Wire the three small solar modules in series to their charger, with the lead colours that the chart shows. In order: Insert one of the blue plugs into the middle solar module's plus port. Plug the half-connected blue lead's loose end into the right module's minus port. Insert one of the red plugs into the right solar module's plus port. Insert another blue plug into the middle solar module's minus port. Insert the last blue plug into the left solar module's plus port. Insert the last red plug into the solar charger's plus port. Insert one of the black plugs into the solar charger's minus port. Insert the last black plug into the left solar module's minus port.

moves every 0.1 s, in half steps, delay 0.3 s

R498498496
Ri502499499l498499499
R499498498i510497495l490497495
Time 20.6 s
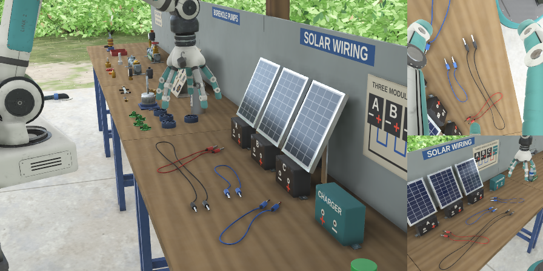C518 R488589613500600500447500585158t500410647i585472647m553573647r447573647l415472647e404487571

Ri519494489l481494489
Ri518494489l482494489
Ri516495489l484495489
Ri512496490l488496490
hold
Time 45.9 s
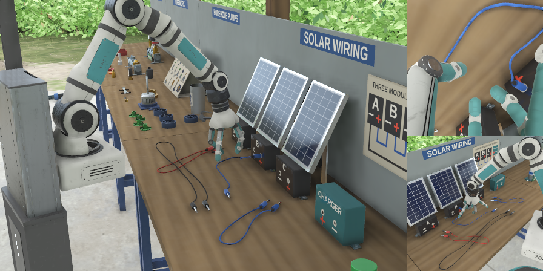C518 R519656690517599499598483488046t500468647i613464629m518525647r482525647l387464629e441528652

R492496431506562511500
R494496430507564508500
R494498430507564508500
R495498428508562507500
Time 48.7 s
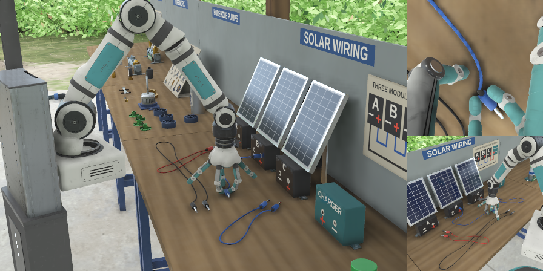C518 R514675652499600506518506402036t500473646i609465633m515520646r485521646l388464630e453532638

Rt500506496i499500500m496496497r504496497l506502505
Rt500504497i495501504m497497498r503497498
R497498499t500501500m499499500r501499500l506502505
R497494499m499500500l506502505
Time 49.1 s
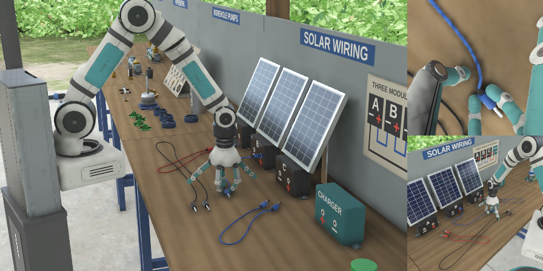C518 R514675652499600506518506402032t500476647i609465633m514519647r485520647l387463629e453532638

R499484498l506502505
R499472498m498499499r502499499l506502504
R499456498t500501499l505502503
R497448499l504501502
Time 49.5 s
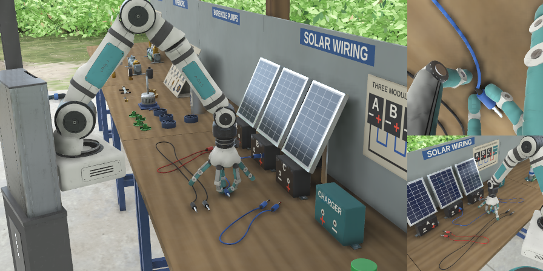C518 R514675652499600506518506402027t500479645i602467638m514517646r485518646l394466635e453532638

R499452498t500501500l503501502
R499466498r502499500
R499482498l501500501
hold
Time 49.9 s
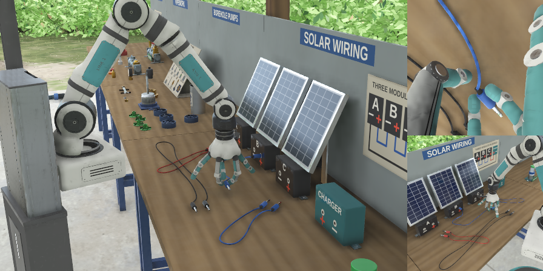C518 R514667652499600506518507402027t500480644i602467638m514517645r486517645l401468640e447529637

Rm497499500
hold
Rr503499499
R499498498500498500500t500501500m497499499
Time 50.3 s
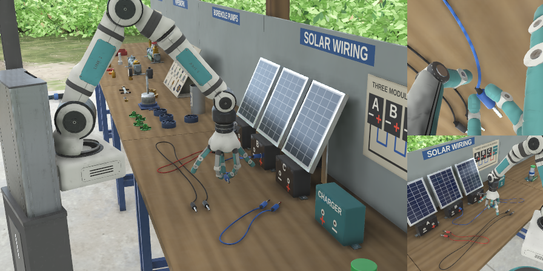C518 R514663652499600506518506402026t500480645i602467638m514517645r486517646l402468641e444527636

R500498500500490500500m497499499
R500498500500480500500
R500498500499466498500
R502498499499454498500
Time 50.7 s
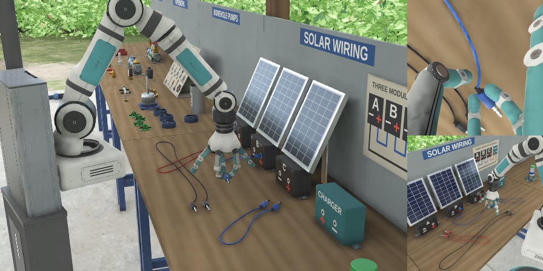C518 R514663652499600506518506402026t500480645i602467638m514516646r486517646l402468641e444527636

R502498499497446499500
R503498496497440499500
R504496495499438498500
R504496495499438498500
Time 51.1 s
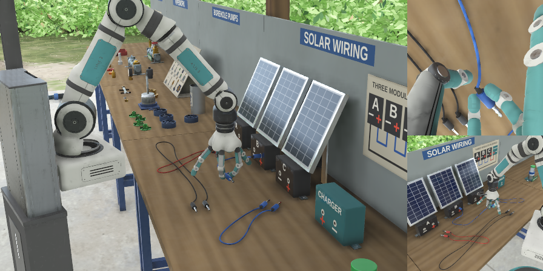C518 R514663652498600505541506409025t500481645i602467638m513516646r486517646l402468641e445527636

R507500496499438498500
R511502499499436498500
R515504503498436496500
R519508506498438496500
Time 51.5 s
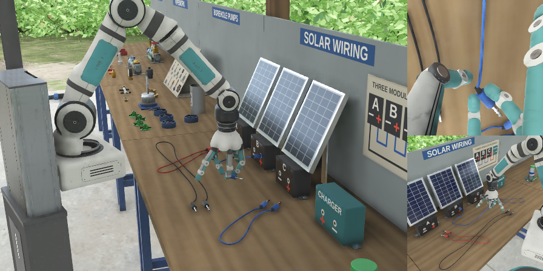C518 R515662651497600503576504436025t500481645i602467638m513516646r486517646l402468641e446528637

R523512508499438498500
R527512508501440497500
R525510509501444497500
R523508508501452497500
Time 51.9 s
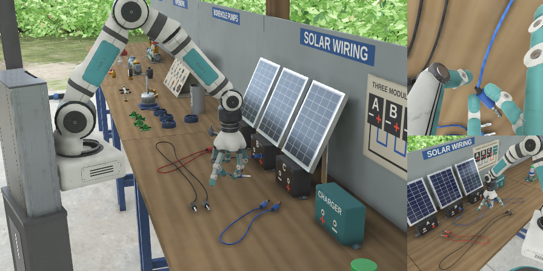C518 R519664652498600500597502477025t500481645i602467638m513516646r486517646l402468641e448529638

R515506506499466498500
R509502504499480498500
R503500501500490500500
hold
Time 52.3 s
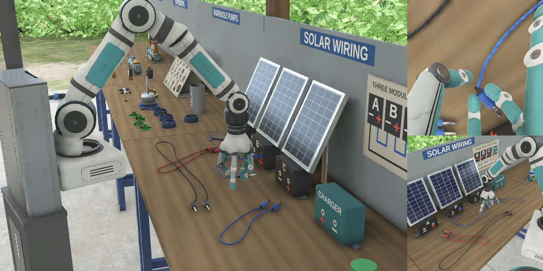C518 R524666654499600500598501518025t500481645i602467638m513516646r486517646l402468641e453533639

hold
hold
hold
hold
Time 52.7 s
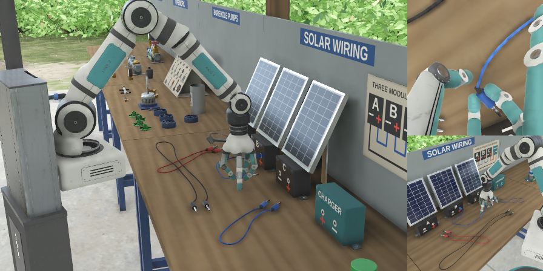C518 R526667655499600500596501528025t500481645i602467638m513516646r486517646l402468641e454533640

R511498496
R527498494502502499500
R543500495
R553498496
R553498501
R546498505
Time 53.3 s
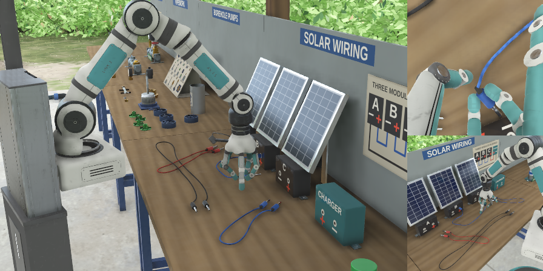C518 R528667654500600500596500527025t500481645i602467638m513516646r486517646l402468641e455534640

R533498507
R526498506
R519498506
R515498503501502497500
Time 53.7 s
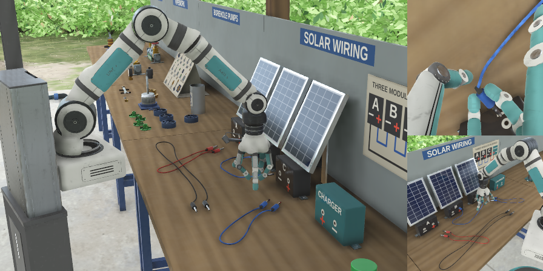C518 R539667655499600500596500527025t500481645i602467638m513516646r486517646l403468641e462540640

R508496502502502487500
R503496501506500478500
R497498499509500470500
R496500497509500470500
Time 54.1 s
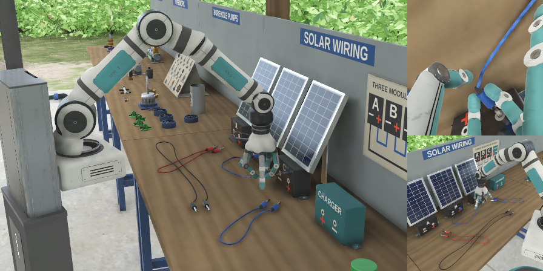C518 R544667656500600501596500526025t500481645i602467638m513516646r486517646l403468641e464542641

R497500499506500481500
hold
hold
hold
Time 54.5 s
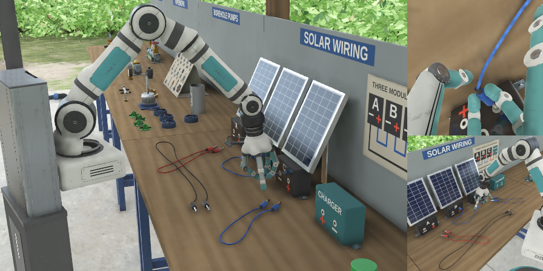C518 R545667656519598506595480525025t500481645i602467638m513516646r486517646l403468641e459537639

hold
Rt500503498m496497498r504497498
R502498499501500497500t500507496i501500499m493494496r506494496l502501501
R507498501t500508495i500501500m493493495r507493495l504501502
R511496503501500497500t500506497i499501501m493494496r507494496l505502503
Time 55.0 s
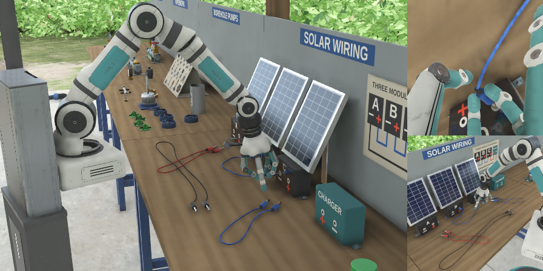C518 R545667656522597506594478525024t500481645i602467638m513516646r486517646l403468641e458536639

R513496502500500496500l505502503
R511496503i501499499l505502502
R511498503501500497500
R511502503503500496500m493499498
